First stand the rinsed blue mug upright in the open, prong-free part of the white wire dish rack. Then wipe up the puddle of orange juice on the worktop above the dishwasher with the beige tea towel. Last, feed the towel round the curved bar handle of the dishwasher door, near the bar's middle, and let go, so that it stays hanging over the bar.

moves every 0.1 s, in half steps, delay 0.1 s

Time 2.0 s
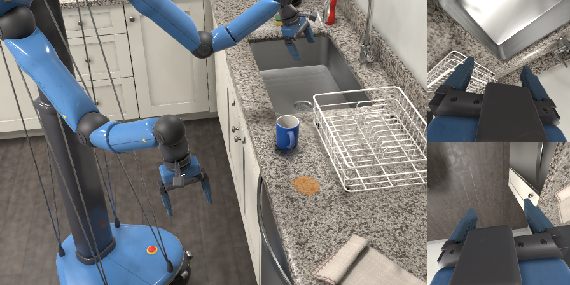C537 R474751522514599492595489528094e407724573 L573749724540592504558472577094e479731709

hold
R500506500 L500506500
R500520500e500518500 L500520500e500518500
R499534501e500536500 L499534501e500536500
R500540500e500542500 L500540500e500544500
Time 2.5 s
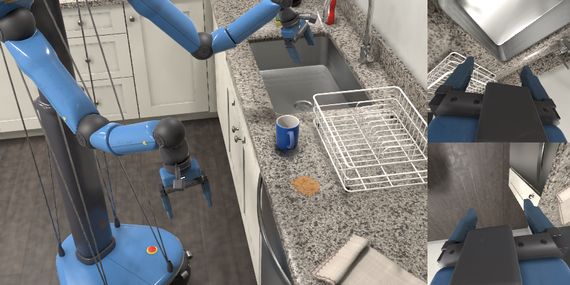C537 R473755522514599492595489528094e407725573 L572753724539592504558472577094e479733709

R501534499e501540499 L501534499e501540501
R500524500e501528499 L500524500e503528500
hold
hold
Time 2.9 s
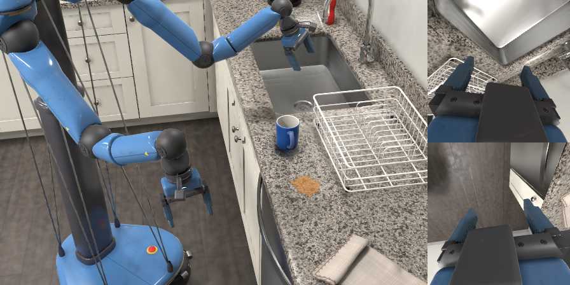C537 R474762522514599492595489528094e407734573 L573759724540592504558472577094e479741709

hold
hold
hold
L482504458494500500500
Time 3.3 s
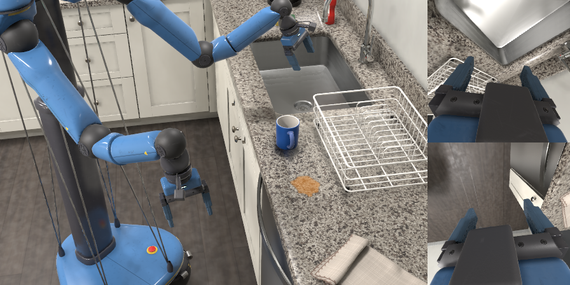C537 R474761522514599492595489528094e407734573 L572759724540592504558472577094e479741709

L464508416487502502500
L459508402487502502500
L460508403487502502500
L460508403486502503500
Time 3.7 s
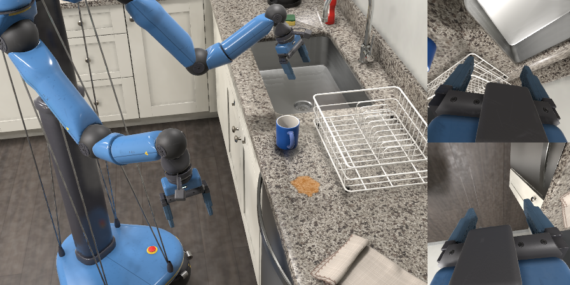C537 R474762522514599492595489528094e407734573 L564761704539592494559480578094e472747703

L459510405486502503500
L460510406486502503500
L460510406486500503500
L461508405486502503500
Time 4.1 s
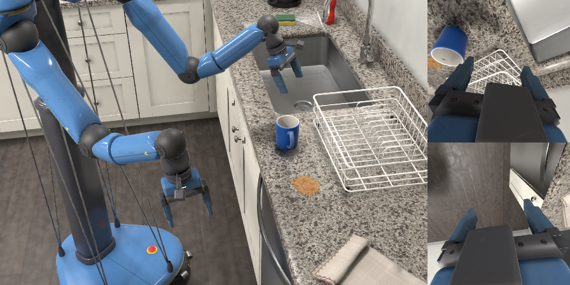C537 R474762522514599492595489528094e407734573 L556763685537592486560488579094e467750698

L460508403486502503500
L459508405484502502500
L462508413486502503500
L478504448
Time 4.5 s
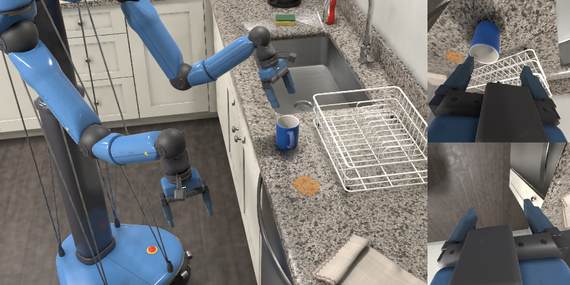C537 R474762522514599492595489528094e407734573 L547765664535590476561498579094e461753692

L494502483497500500500
L500500500
hold
hold
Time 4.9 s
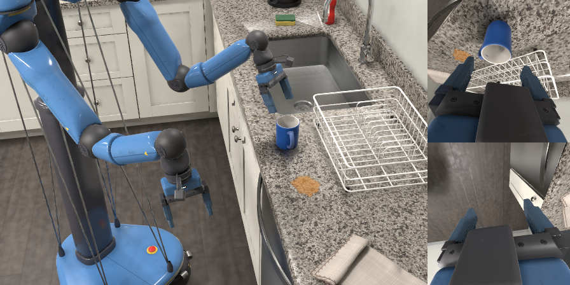C537 R474762522514599492595489528094e407734573 L546765659535590474561500580094e459754690

hold
L508532489501496501500
L517564477503492503500
L519570477503492503500
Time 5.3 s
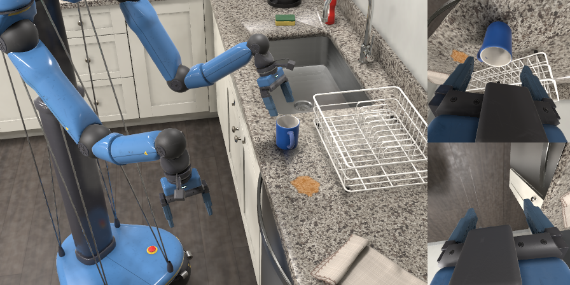C537 R473761522514599492595489528094e407734573 L548772657534591476558500581094e458754690

L519564480503492503500
L517554486
L514544488
L513538490
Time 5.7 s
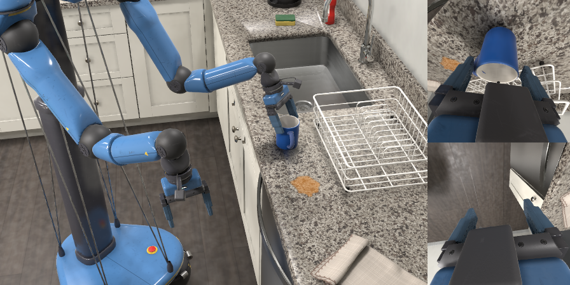C537 R474762522514599492595489528094e407734573 L552785653534592478555500583094e458754688

L513536490
L508522494
hold
hold
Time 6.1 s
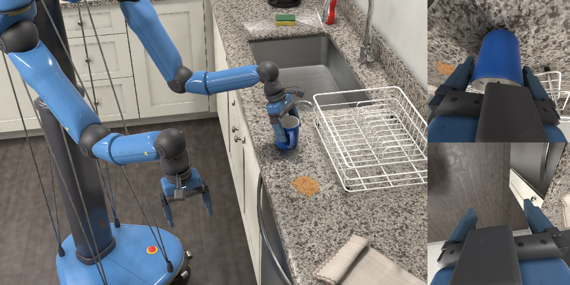C537 R474762522514599492595489528094e407734573 L554790652534591478555500583094e459753688

L499500501500500500460
L499500501500500500460
L499500501500500500460
L500498500500500500460
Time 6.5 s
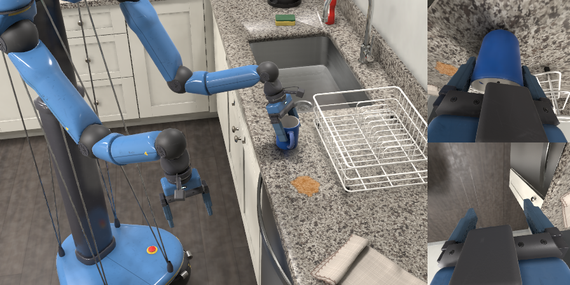C537 R474762522514599492595489528094e407734573 L553790652534591478556500583082e459753688

L500500500500500500490
L500498500499500501490
L500498500499500501490
hold
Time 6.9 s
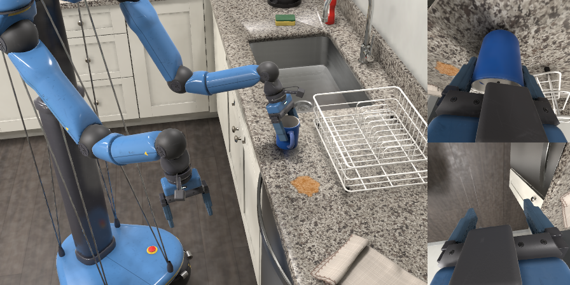C537 R474762522514599492595489528094e407734573 L553790652533592478555500583082e459753688

hold
hold
hold
hold
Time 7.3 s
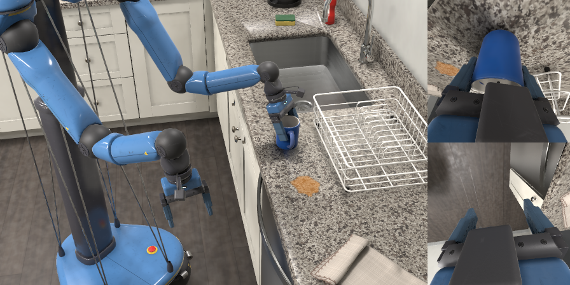C537 R474762522514599492595489528094e407734573 L553790652533592478555500583082e459753688

hold
L500500500499500499500
L500498500
hold
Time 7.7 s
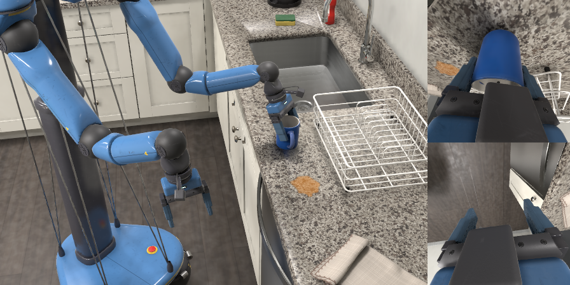C537 R474762522514599492595489528094e407734573 L553790652534591477555500583082e459753688

hold
R517486503504512493500 L499456501
R533472504508524483500 L499414501
R537468505508526480500 L500398500
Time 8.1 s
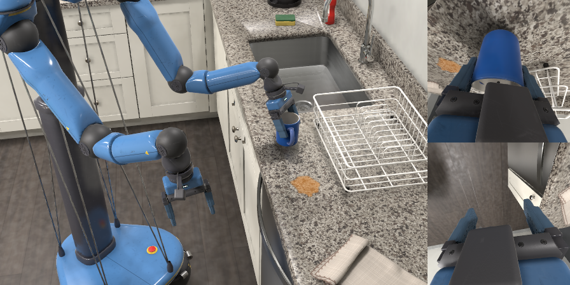C537 R478759523519598493597482518094e408732572 L553781652534591477555500583082e461752687

R535468504508526480500 L500398500
R538468504511526480500 L503398500
R537470502511526480500 L510404501
R535470504510528481500 L536420509500496500500
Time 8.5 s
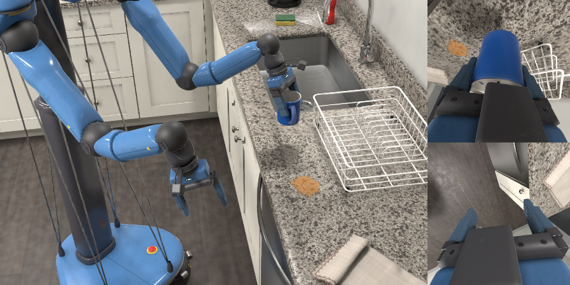C537 R486752523533594495594467497094e410730571 L554760652534591477555500583082e469748685

R537468502508528480500 L564440517500494500500
R538468504508526480500 L582466521500492500500
R538468504510526481500 L591488524500492500500
R537468502510526481500 L592496525500492497500
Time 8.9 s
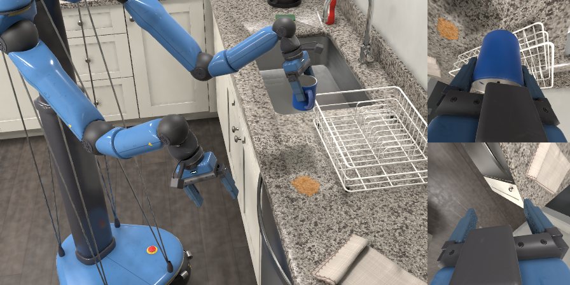C537 R495745524545589493585455474094e411729571 L572752657534592479551500586082e483736685

R535468501508526480500 L592496525500490497500
R534468499508526480500 L591494524499490499500
R533466501508526480500 L587498522499492499500
R534466502510526481500 L570518520501494499500
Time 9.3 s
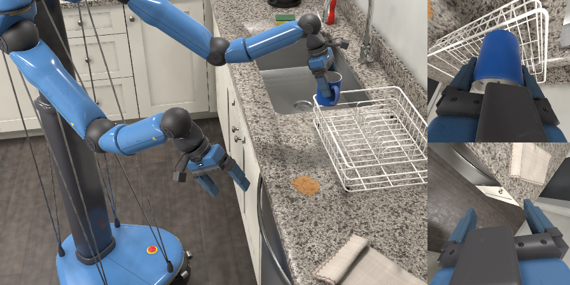C537 R502739524555583490573447457094e412728572 L590752661535592481545501589082e493726686

R537468502510526481500 L550542515501494499500
R535468501508526480500 L526560508
R531470499508524480500 L507562504
R517480500505516489500 L497540500
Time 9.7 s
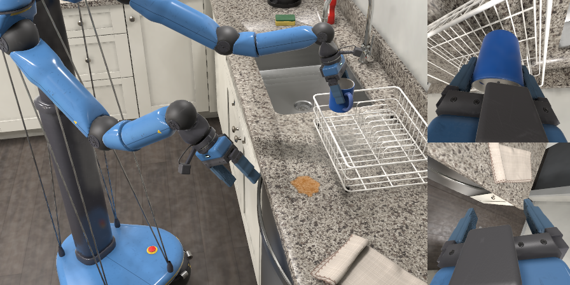C537 R511731524565574482552440438094e415727573 L600765664536592483543500591082e499717687

R503492500
hold
hold
hold
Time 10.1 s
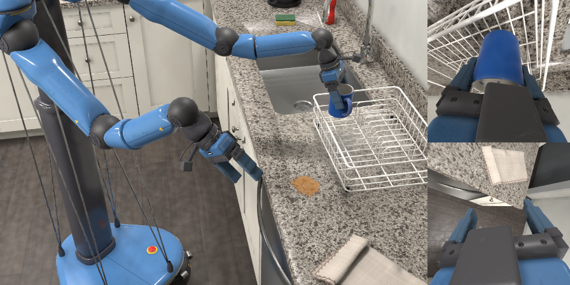C537 R512730524565574481549440437094e415726574 L599767664537592483543500591082e499717687

hold
L499526501
L499554501
L499564501
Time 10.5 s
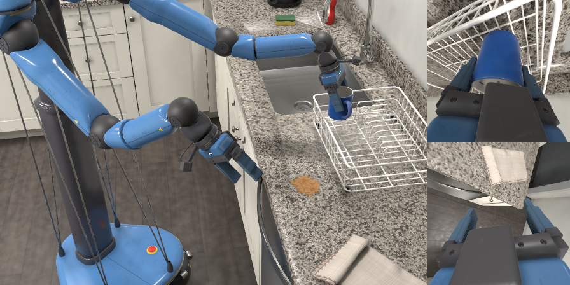C537 R512730524565574481549440437094e415727574 L599773664536592483543500590082e499718687

L500558500
L499542501
L497526500
L497510500
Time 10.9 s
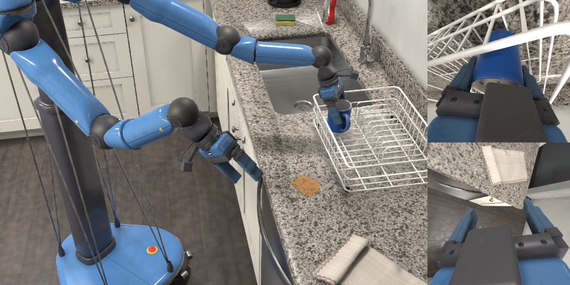C537 R512730524565574481549440437094e415727574 L599784664537592483543500591082e500716687

hold
hold
hold
R514486503507508490500 L500498500500500500512
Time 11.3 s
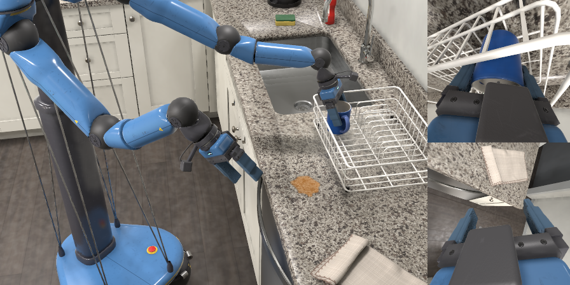C537 R512730524565574481549440437094e415727574 L599784664536592483543500590082e500716686

R530472504514516483500 L499494501
R531470502518516481500 L489470506
R528472502518514481500 L479444510
R527470504518512481500 L469430512
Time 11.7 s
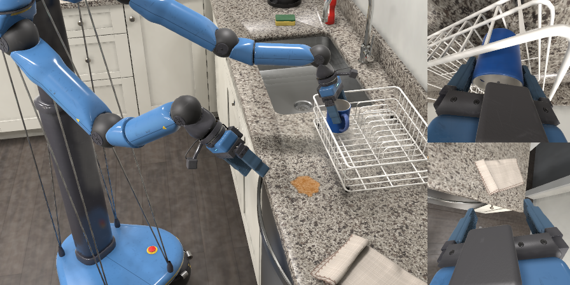C537 R519725525572567482533443424094e417724573 L597778665537591483543500591094e496722687

R531468505519512480500 L463424512
R533468504521512478500 L463418504497502497500
R535466504522514477500 L463414487493508490500
R537466502522514477500 L461414471488512486500
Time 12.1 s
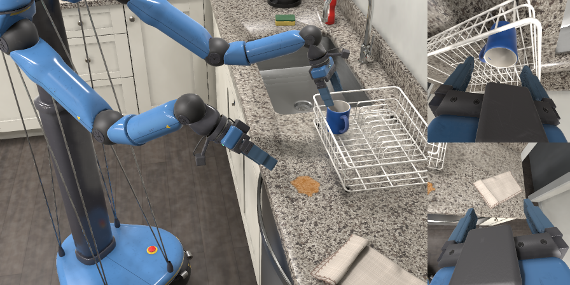C537 R526717525581557484516453413094e419721573 L589759665540589479545500589094e490730689

R535466504521514478500 L461414463487512485500
R535466504521514478500 L461412460487512485500
R534466502522512477500 L460412458487514485500
R533466501522512477500 L460412461487514485500
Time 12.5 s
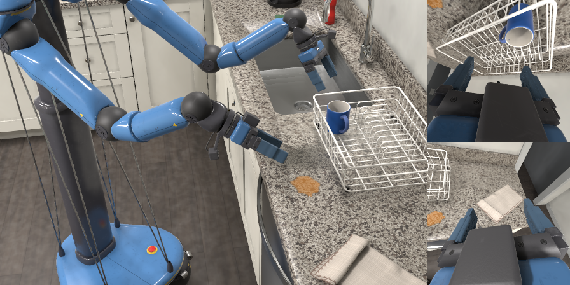C537 R534710526588545484500467406094e421719573 L581739657549581467553502585094e486735688

R534464502522514477500 L460412461487514485500
R534466502521514478500 L460412458486514483500
R534468502521514478500 L460410458486512483500
R533466504522514477500 L460410461487512485500
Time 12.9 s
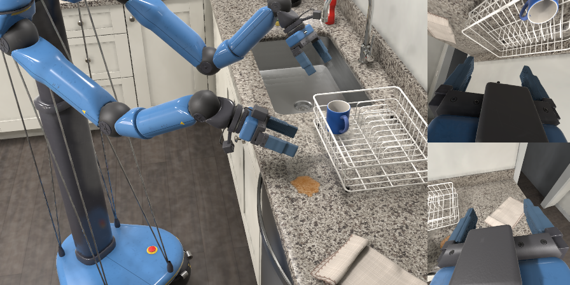C537 R542703526593533481486485402094e424715574 L572720648555570454561503579094e485735686

R533464501522514477500 L461410460488514483500
R533466501521514478500 L461412460487514482500
R534466502521514478500 L460410461486512483500
R526472502518510481500 L460408461487512485500
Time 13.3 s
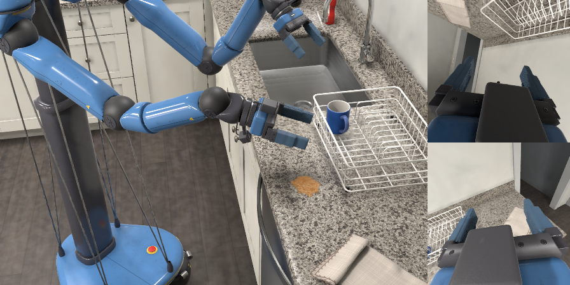C537 R550695527595520476474506404094e428711576 L563699639559557443569502572094e486733683

R510486501 L460410461488514483500
L467428468488512486500
L481464485
hold
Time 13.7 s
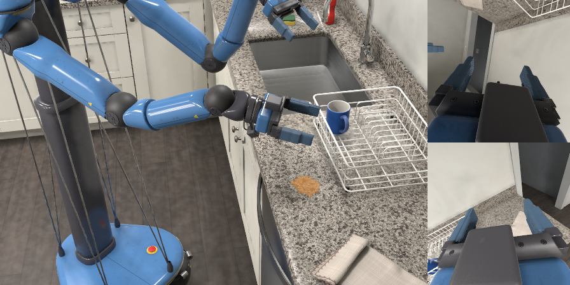C537 R551694527595517475473510404094e428710576 L557685633559547434574500567094e489729680

hold
hold
L501500501
R500498500
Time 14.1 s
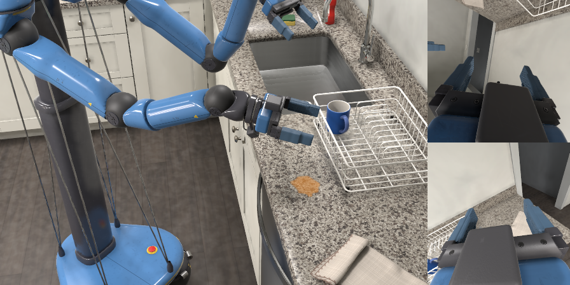C537 R551694527595517475473510404094e428710576 L557685633559547434574500567094e489729680

hold
L500500500
hold
hold
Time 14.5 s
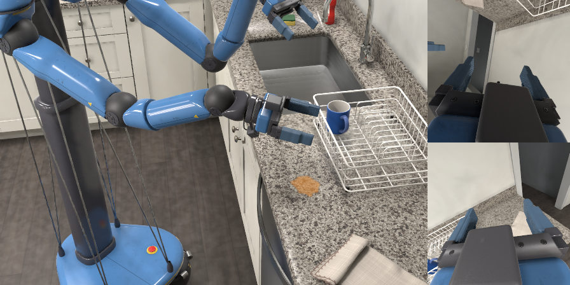C537 R551693527595517475473510404094e428710576 L557685633559547434574500567094e489729680

hold
R500502500 L499502501
R499508501e500510500 L499508501e500510500
R499516501e500520500 L500514500e500518500
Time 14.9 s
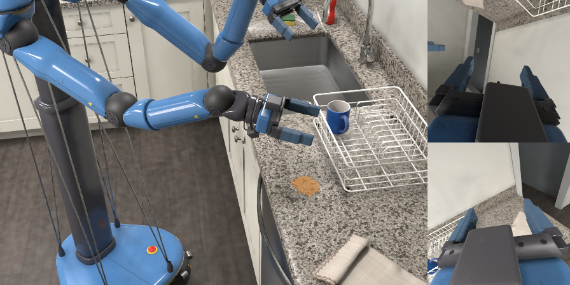C537 R551694527595517475473510404094e428710576 L557685633559547434574500567094e489729681

R500522500e500524500 L500520500e501524499
R500526500e500528500 L500528500e499530499
R500534500e500536500 L500534500e499536499
R500540500e500540500 L500540500e499542499
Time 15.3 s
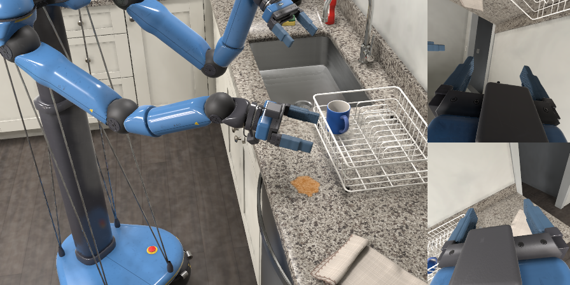C537 R551701527595517475473510404094e428717576 L557692633559547434574500567094e489737681

R500546500e499544501 L499546499e497546500
R500550500e499546501 L497550500e493550502
R500548500e499546501 L499546501e496546501
R499542501e499544501 L500542500e497544500
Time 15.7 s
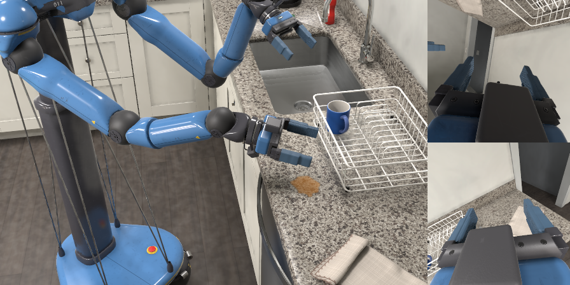C537 R551711527595517475473510404094e428725576 L557702633559547434574500567094e488745681

R499540501e499542501 L500540500e499542499
R500538500e500540500 L499540501e500540500
R499538499e500540500 L499538501e500542500
R499540499e500542500 L500540500e500542500
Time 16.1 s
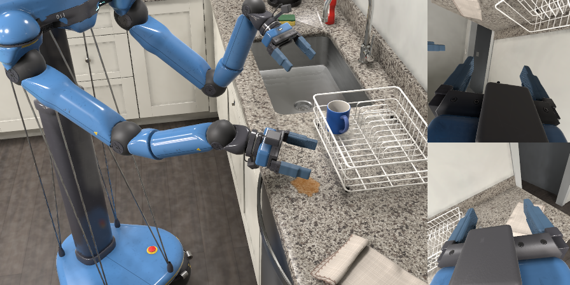C537 R551721527595517475473510404094e428737576 L557713633559547434574500567094e488756681

R500542500e499544501 L500542500e499542499
R499542501e500544503 L500542500e497544500
R499538501e499542501 L500538500e499540499
R500536500e500538500 L499536501e500540500
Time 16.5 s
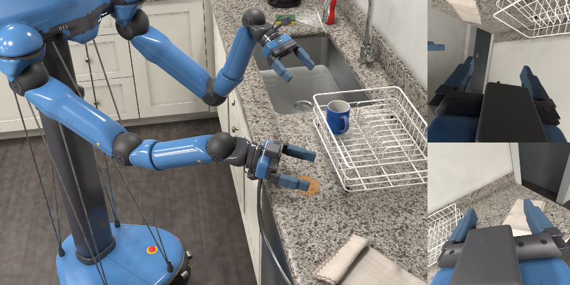C537 R551731527595517475473510404094e428746576 L557722633559547434574500567094e488766681

R500536500e501538501 L497536500e500540500
R500540500e499542501 L500540500e497542500
R499540501e499542501 L500540500e499542499
R499538501e500542500 L500538500e500540500
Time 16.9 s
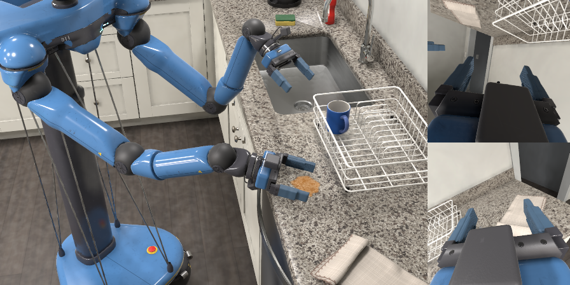C537 R551740527595517475473510404094e428755576 L557731633559547434574500567094e488775681

R500540500e500542500 L499540501e499542499
R500540500e500542500 L499540501e500542500
R500542500e500542500 L500542500e499542499
R500538500e500540500 L500540500e499542499
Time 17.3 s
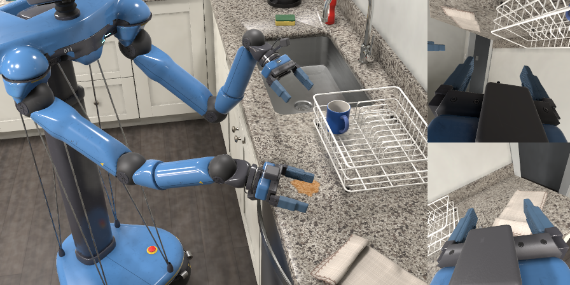C537 R551748527595517475473510404094e428762576 L557739633559547434574500567094e488782681

R500540500e500542500 L500540500e499542499
R497542500e499544501 L499540501e499542499
R497540500e499542501 L499538501e499540499
R500534500e500538500 L500536500e500538500
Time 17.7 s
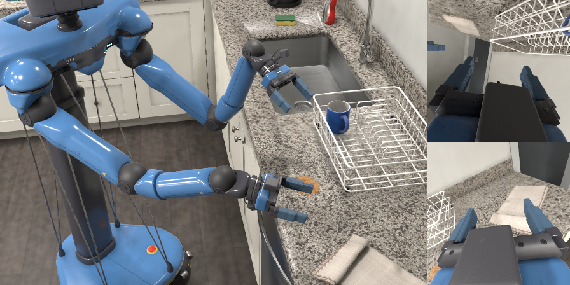C537 R551758527595517475473510404094e428774576 L557749633559547434574500567094e488793681

R500534500e501538501 L499536499e500540500
R500542500e500542500 L499540499e497542500
R500542500e499542501 L500540500e497542500
R500538500e500540500 L500538500e500540500
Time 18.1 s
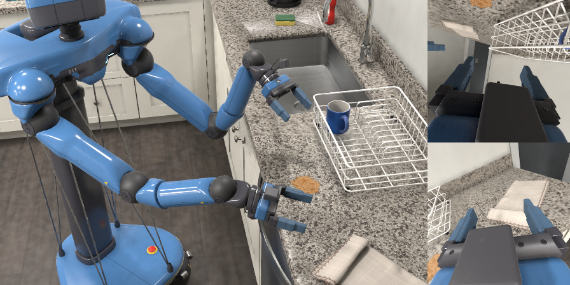C537 R551767527595517475473510404094e428782576 L557758633559547434574500567094e488802681

R499536501e501540501 L499538501e500540500
R499538501e500540500 L499538501e500540500
R500538500e500540500 L500538500e500540500
R500540500e500542500 L500540500e500542500
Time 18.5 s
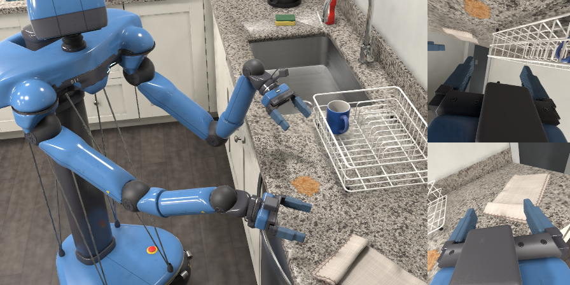C537 R551776527595517475473510404094e428791576 L557767633559547434574500567094e488811681

R500540500e500542500 L500540500e500542500
R500538500e500540500 L500536500e500540500
R500530500e501538501 L499532501e504536499
R499524501e503532500 L499524501e504530499
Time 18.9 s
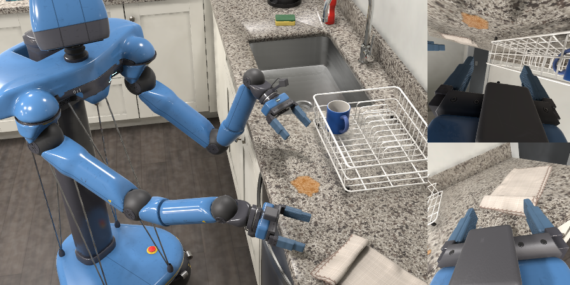C537 R551784527595517475473510404094e428800576 L557775633559547434574500567094e489820681

R499516501e500522500 L500516500e501520499
R500510500e500512500 L500510500e499512499
L497506500
hold
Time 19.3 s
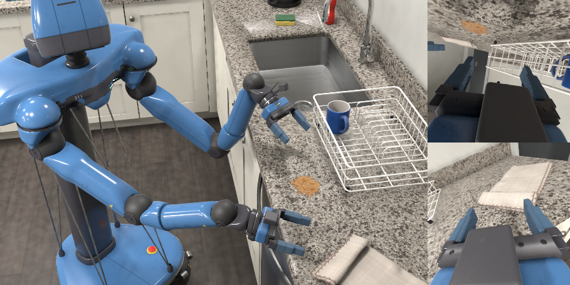C537 R552787527595517475473510404094e429803576 L557778633559547434574500567094e489822680

hold
hold
R518514490500502500500
R536528479
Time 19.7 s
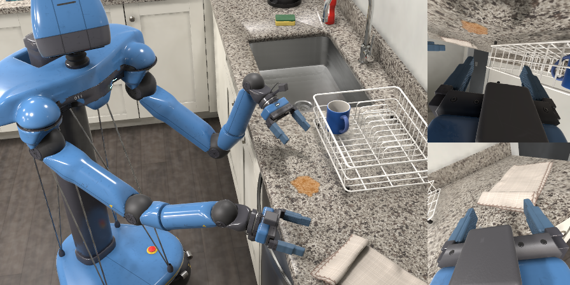C537 R553788526595517474472510404094e429801576 L557778633559547434574500567094e489822680

R539528479
R535524481
R525524485
R513524493
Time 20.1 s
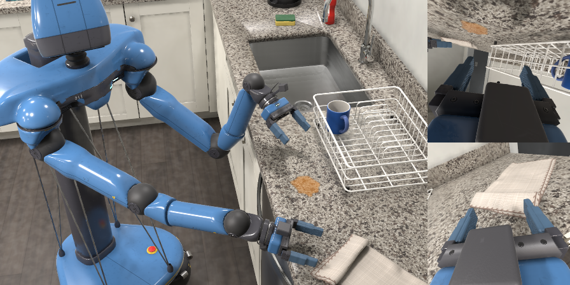C537 R561794522595517474472510404094e434786573 L557778633559547434574500567094e489822680

R504520496
L500500500
R499502499
hold
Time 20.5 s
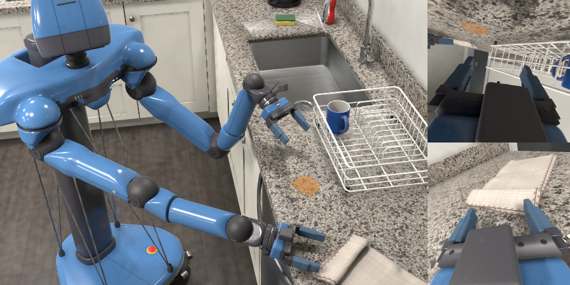C537 R562797521595517474472510405094e435782573 L557778633559547434574500567094e489822680

hold
hold
R500500500
R500504500
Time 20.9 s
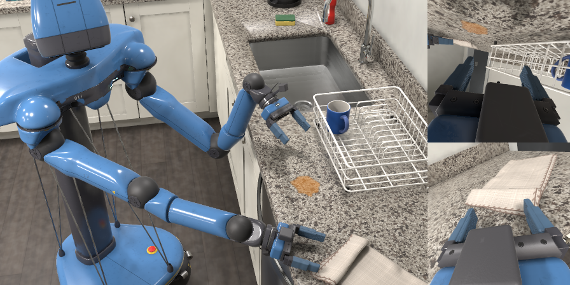C537 R561797521595517474472510405094e435782573 L557778633559547434574500567094e489822680

R497504514
R494504538501498499500
R488504555
R486506561501498501500
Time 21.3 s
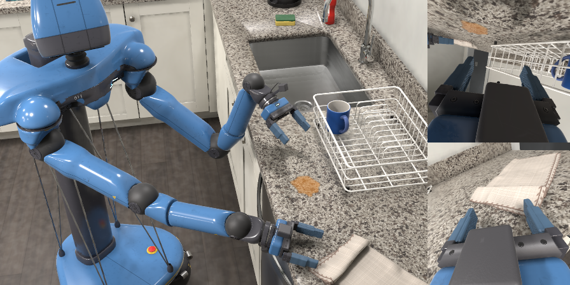C537 R561797526595517475473510404094e433791575 L557778633559547434574500567094e489822680

R486506561
R486506561501496501500
R487508562
R488508561501496499500
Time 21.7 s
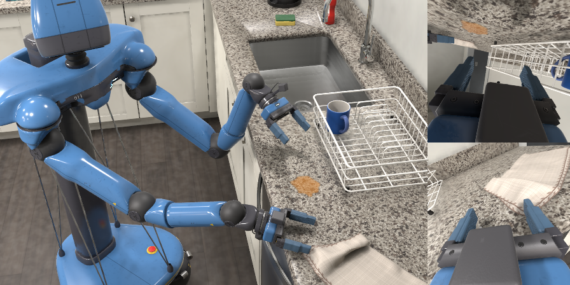C537 R557797541596517476475510404094e429809584 L557778633559547434574500567094e489822680

R490508562
R488508564501496501500
R487508562
R486508561503498503500
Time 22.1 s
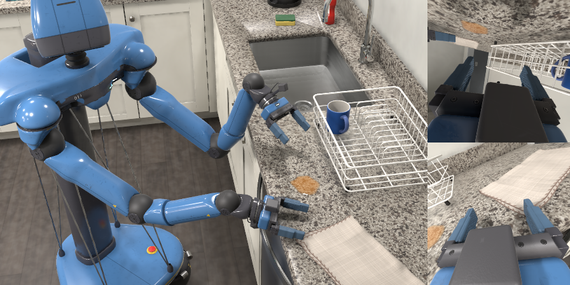C537 R554797555596516478477509403094e426816591 L557778633559547434574500567094e489822680

R486508561503496503500
R483508561504494501500
R483508561
R481508560501496501500
